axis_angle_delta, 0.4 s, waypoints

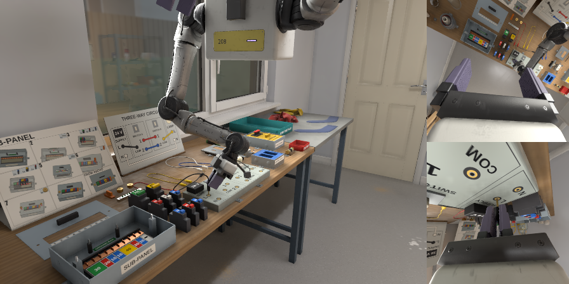R 250 -1 873, 48 -31 -82, 54 84 0, 10. L 468 40 1446, 12 -43 -89, -96 -27 0, 94. Base. Camera 1057 553 1336, -79 -54 -29, -56 83 0

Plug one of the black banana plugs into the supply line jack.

right position: -0.1 -0.1 -1.7; rotation: 0.86 0.48 0.17 0.3; gripper: 0.0
left position: 0.0 0.0 0.0
base: 0.0 0.0 0.0
